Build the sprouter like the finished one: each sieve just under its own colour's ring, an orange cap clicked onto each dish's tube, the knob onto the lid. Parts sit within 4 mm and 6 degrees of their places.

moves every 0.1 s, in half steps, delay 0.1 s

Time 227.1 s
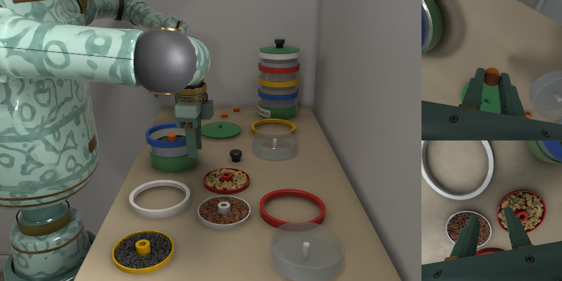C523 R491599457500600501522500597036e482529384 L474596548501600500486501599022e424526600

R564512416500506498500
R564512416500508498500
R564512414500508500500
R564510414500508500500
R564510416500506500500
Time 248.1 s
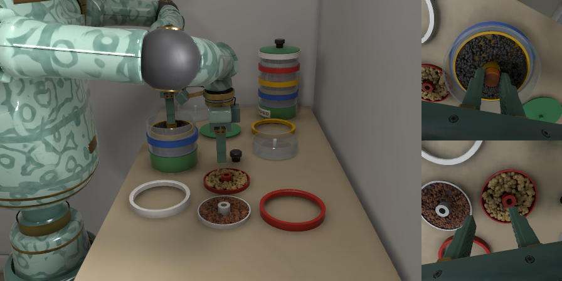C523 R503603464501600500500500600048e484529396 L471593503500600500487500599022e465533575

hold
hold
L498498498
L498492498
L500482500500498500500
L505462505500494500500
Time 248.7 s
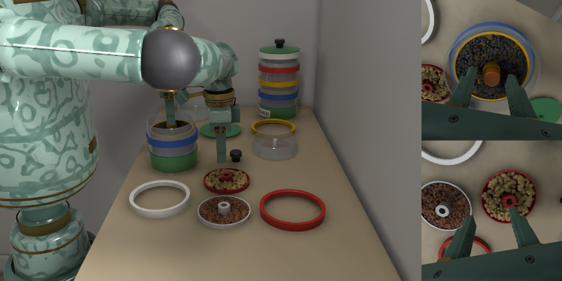C523 R503603464500600500500500600048e484529396 L471592503500600500486500599042e465531575

L514448514500490500488
L537456536500486500500
L562480559500480500500
L574506574500478502500
L576526575500478500500
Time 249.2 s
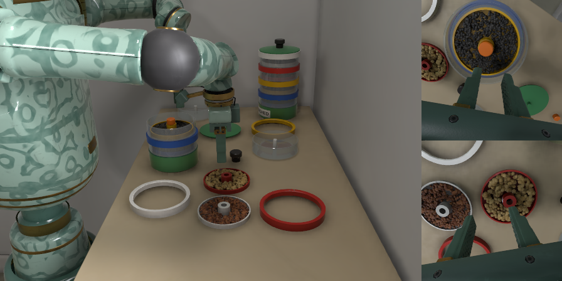C523 R503603464501600500500500600048e484529396 L479583510500600500476500597030e460525580

L576536575502478500500
L576538575502478500500
L578538575502478498500
L576538575502478498500
L576538575502476498500
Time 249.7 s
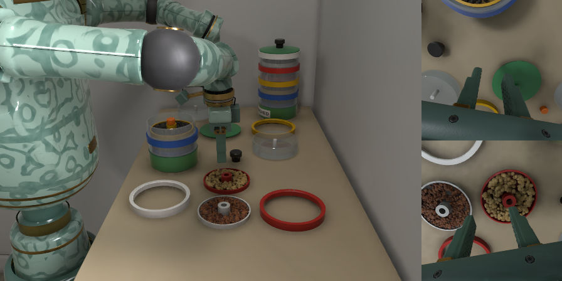C523 R503603464501600500500500600048e484529396 L502593532500600500454500589030e454530585

L576538573500476500500
L578540573502478500500
L578538573502478498500
L573538572502478498500
L569534568502480498500
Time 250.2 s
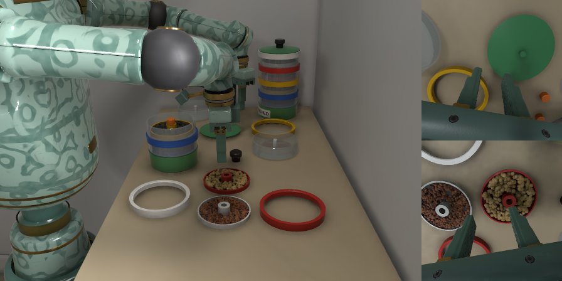C523 R503603464501600500500500600048e484529396 L523603552499600499436500577030e459535580

L553528552502484498500
L536518532502490498500
L518508514
L504502503
hold
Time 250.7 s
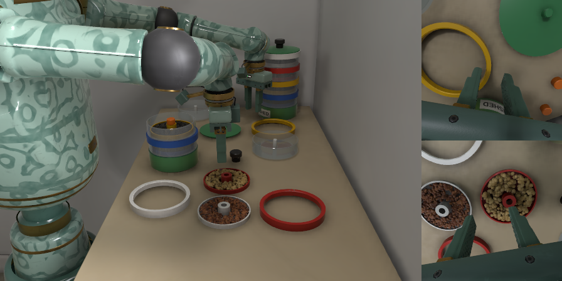C523 R503603464501600500500500600048e484529396 L533608562500600500429500570030e464538574

hold
L506514503
L513528508
L516542512
L514548512
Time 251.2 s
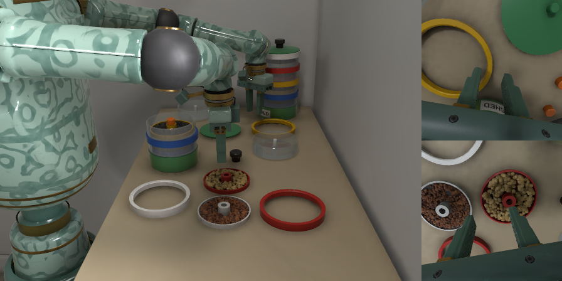C523 R503603464501600500500500600048e484529396 L535612564500600500429500570030e466541571

L507546507
L502536502
L500520500
hold
L498498500500500500500
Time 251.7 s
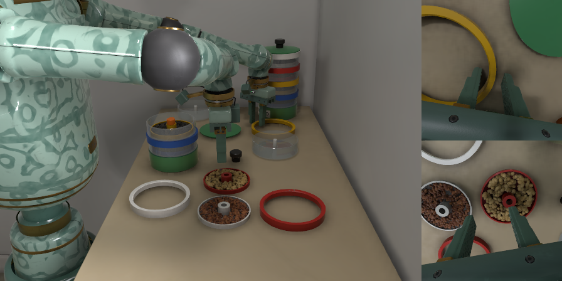C523 R503603464501600500500500600048e484529396 L537621565500600500429500570030e468545566

L498498500500500500477
hold
hold
hold
L498496500
L500484500500502500497
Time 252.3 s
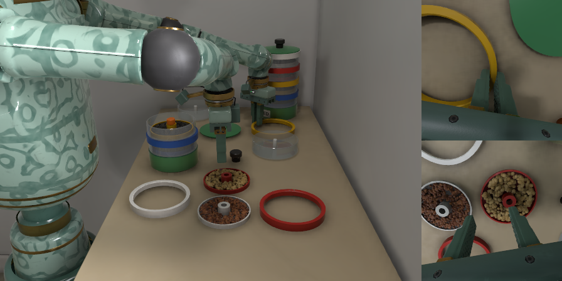C523 R503603464500600500500500600048e484529396 L537621565500600500429500570009e467545567

L500466498500506500500
L493436495500514500500
L485414490500522500500
L467408478500526500500
L451416464498528500500
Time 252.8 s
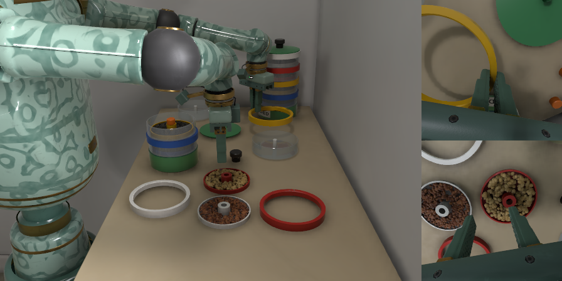C523 R503603464500600500500500600048e484529396 L533604562501600500440500580008e463537575

L436432454498530502500e461462547
L425446447500530502500
L418456442500530502500
L418462440498528502500
L418462440498528502500
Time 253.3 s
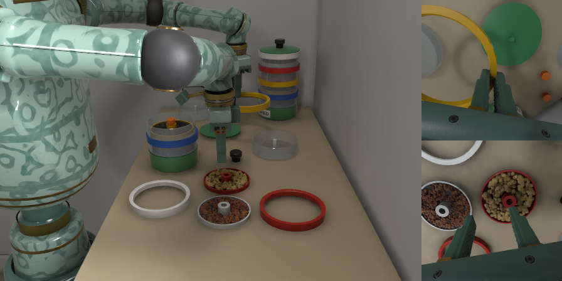C523 R503603464500600500500500600048e484529396 L514590548501600501464500593008e453530586

L416464440498530502500
L416464440498530502500
L416468438498530502500
L414478438498530502500
L412490436498528502500
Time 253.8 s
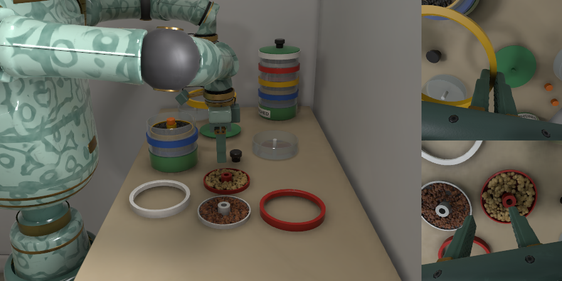C523 R503603464500600500500500600048e484529396 L492582533501600500491500600008e448526590

L414504438500528502500
L422514441500528502500
L440516457498520500500
L460512473498514500500
L480506486
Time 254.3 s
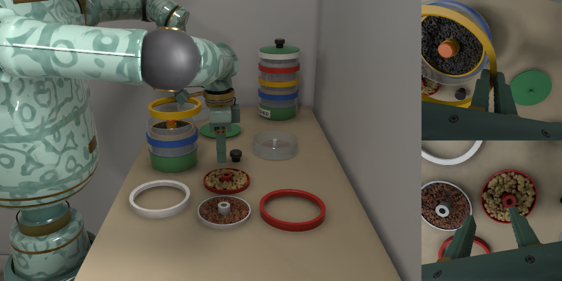C523 R503603464500600500500500600048e484529396 L475584521501600500511500599008e450527588

hold
L498500498
hold
hold
L500504498
L500508498
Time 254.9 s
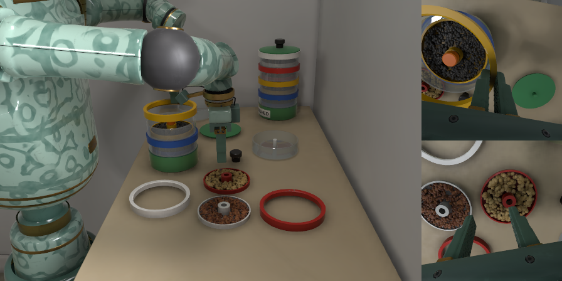C523 R503603464501600500500500600048e484529396 L474585519500600500512500599008e451528588

L498514498
L496518499
L498518498
L498516500
L498514500
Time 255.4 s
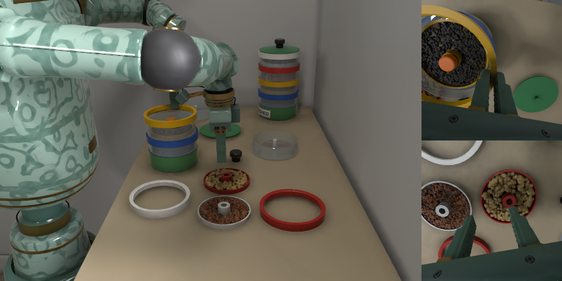C523 R503603464501600500500500600048e484529396 L473590519500600500512500599008e451531588

L498510500
L500506498
L500502498500500500527
hold
hold
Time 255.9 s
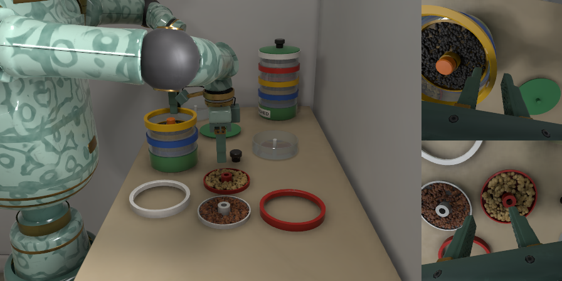C523 R503603464501600500500500600048e484529396 L473591519500600500512500599035e451532587

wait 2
L498494500
L500484500
L504464500
L512450499500498500500
L540456497500496500500
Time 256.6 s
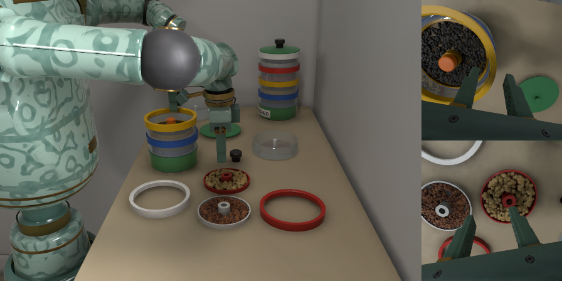C523 R503603464501600500500500600048e484529396 L474586519500600500512500599035e451528587

L572474495500496500500
L592504495500496502500
L598530494500494500500
L596542494500494500500
L596544494500494498500
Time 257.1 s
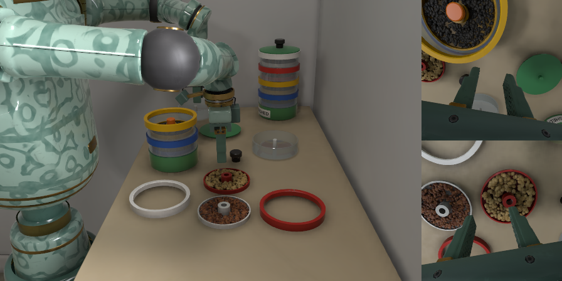C523 R503603464501600500500500600048e484529396 L495586518499600500508500600035e461529579

L598544494
L596546494502496498500
L596546494502494498500
L596546494500494498500
L594544494500494498500
